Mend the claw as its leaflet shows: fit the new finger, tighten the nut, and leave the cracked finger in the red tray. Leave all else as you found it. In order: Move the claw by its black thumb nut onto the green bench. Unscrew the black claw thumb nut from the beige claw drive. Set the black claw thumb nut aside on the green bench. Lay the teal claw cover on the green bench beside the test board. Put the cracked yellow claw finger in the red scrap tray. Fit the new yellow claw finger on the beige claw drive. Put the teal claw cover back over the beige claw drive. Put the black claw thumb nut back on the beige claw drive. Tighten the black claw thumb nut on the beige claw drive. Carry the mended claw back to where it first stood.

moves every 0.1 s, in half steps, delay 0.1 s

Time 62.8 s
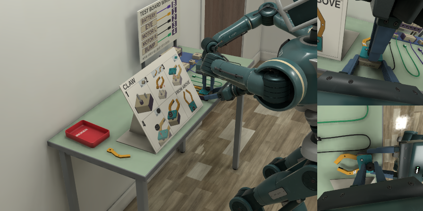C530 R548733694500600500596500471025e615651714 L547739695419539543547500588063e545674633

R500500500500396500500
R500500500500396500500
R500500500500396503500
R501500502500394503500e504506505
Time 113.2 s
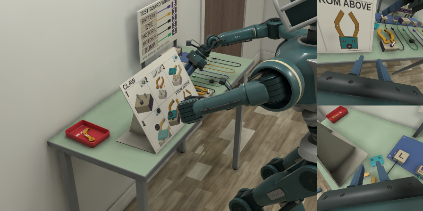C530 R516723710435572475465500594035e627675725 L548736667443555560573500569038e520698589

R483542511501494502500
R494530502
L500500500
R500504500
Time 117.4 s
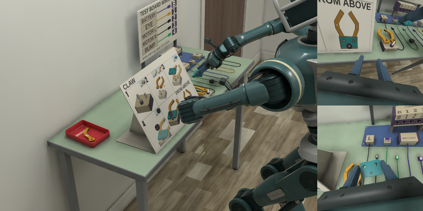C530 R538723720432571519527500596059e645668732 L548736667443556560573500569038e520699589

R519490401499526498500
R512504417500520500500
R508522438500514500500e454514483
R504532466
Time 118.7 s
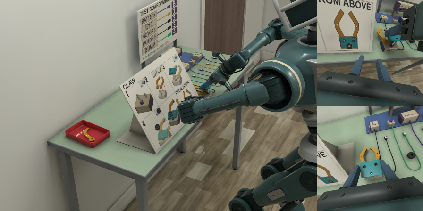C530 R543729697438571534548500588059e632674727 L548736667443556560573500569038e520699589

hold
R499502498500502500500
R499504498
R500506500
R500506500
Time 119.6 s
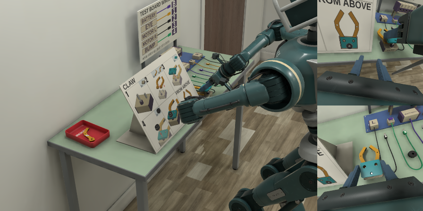C530 R543731697438570535549500587059e631675727 L548736667443556560573500569038e519699589

hold
hold
R500506500
R500514500
R500518500
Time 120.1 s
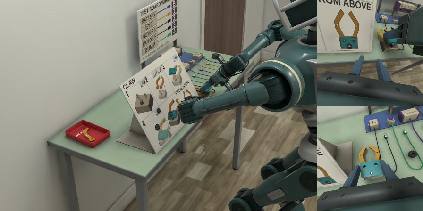C530 R543732697438570535549500587059e631676727 L548736667443555560573500569038e519699589

R502516499
R500508500
hold
R500500500
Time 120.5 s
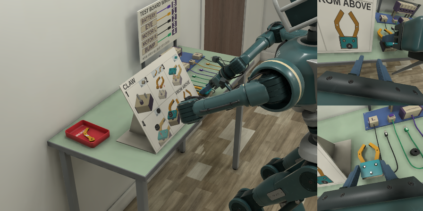C530 R543734697438570535549500587059e631678727 L548736667443555560573500569038e520699589

hold
hold
hold
R500500500500500500517 L500500500500500500540
L500500500500500500540
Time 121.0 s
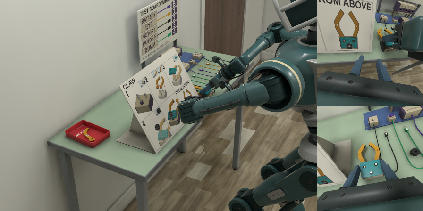C530 R543734697438570535549500587059e631678727 L548736667443555560573500569038e520699589

L500500500500500500540
hold
hold
hold
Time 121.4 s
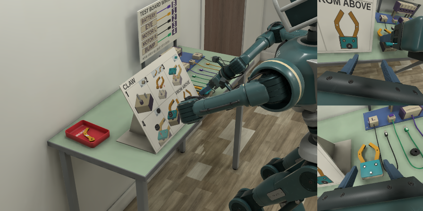C530 R543734697438570535549500587076e631678727 L548736667443555560573500569076e520699589

hold
hold
R502496499
R506490498
R509484495 L503496500501500502500
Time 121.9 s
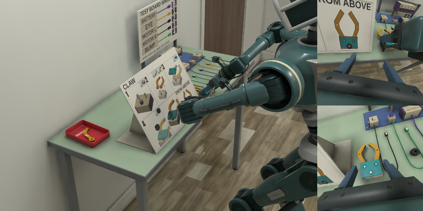C530 R543734697438570535549500587076e631678727 L548736667443555560573500569079e520699589

R512478493 L509490498505500503500
R517470492500496497500e508474507 L519478498513498510500
R523466490501490492500 L532464498518498516500
R522466496500482484500 L542452502524496522500
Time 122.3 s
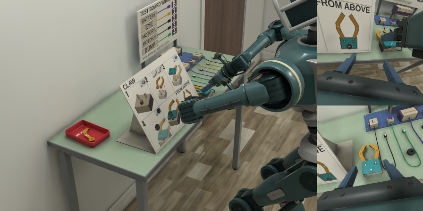C530 R546730695438571535548499588076e633675728 L550734666441551562572500569079e520699590

R521472507500474480500 L549444510528492523500
R518480524500470477500 L545448528523488520500e557550557
R516486536499470476500 L532462551513482513500e580586534
R510492545500470474500 L512486567501474502500e594594523
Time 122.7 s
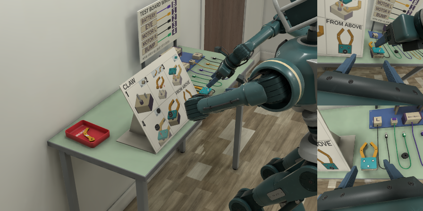C530 R550724697443579525532493594076e639666730 L559723669431530566569497573079e528705602

R509496554502470476500 L493508579491472492500e599576529
R508500562502470476500 L480528579486476488500e588554528
R508500565500470474500 L472546568489482489500e569538517
R508500565500470474500 L473550547492488493500e540520509
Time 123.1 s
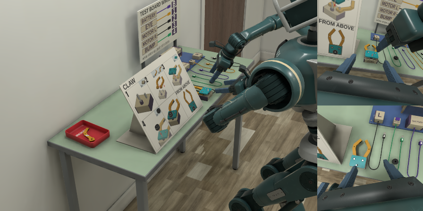C530 R553723708454588514510489599076e645661732 L559724684421535550553499585079e548722607

R508502565502470476500 L478542527e516508500
R508502565502470476500 L487526513
R509502564502468476500 L492512503
R510508555500468474500
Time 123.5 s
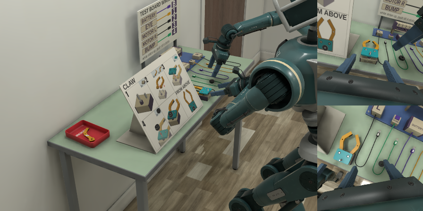C530 R554723721469595506486490599076e645659732 L554732691419539545548501587079e553724608

R508518542500470474500
R507524528502470476500
R508526519502470476500
R508524514503472478500
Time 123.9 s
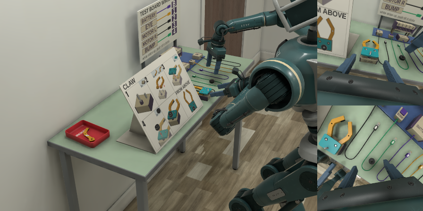C530 R556726731486599500463495593076e638660730 L554733691419539545549500587079e553724608

R505522506502478480500
R502514503501486489500
R500506500501494494500
hold
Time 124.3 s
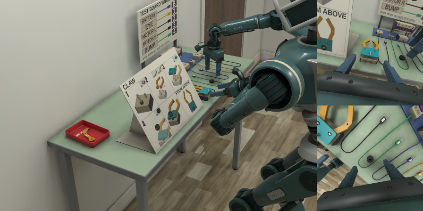C530 R557730732499600500448500586076e632662727 L554733691419539545549500587079e553724608

hold
hold
R500516500500500500462 L492508503
R500532500 L485516507
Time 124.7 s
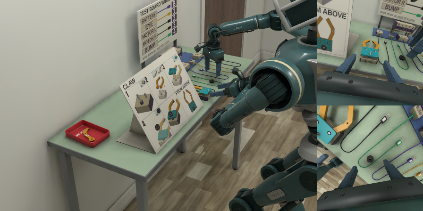C530 R557730732500600500448500585076e631663727 L554733691419539545549500587079e553724608

R499548498 L477522510
R496550498 L474524513500498497500
R499544498 L476522511
R500530500 L483518508
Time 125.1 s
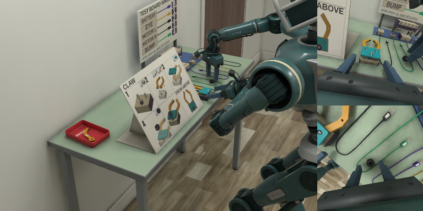C530 R557739732501600500448500585045e630667727 L550737693419539544548500588079e552724607

R500514500
R500504500 L498502501
hold
hold
hold
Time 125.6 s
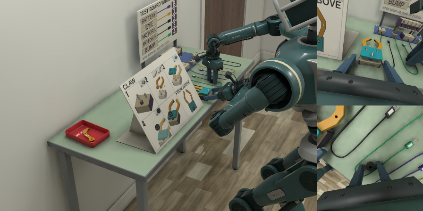C530 R557743732500600500448500585038e629669726 L548739694419539544548500588079e552724606

R500500500500500500462 L500500500500500500460
L500500500500500500460
L500500500500500500460
L500500500500500500460
L500500500500500500490
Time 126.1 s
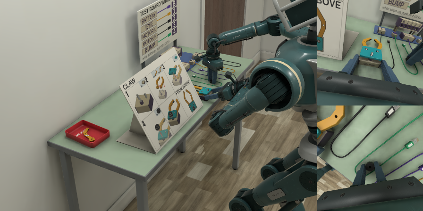C530 R557743732500600500448500585025e629669726 L548739694419539544548500588064e552724607

L500500500500500500490
R500498500 L500500500500500500490
R500488500
R500474500500498500500
R499454498500490500500
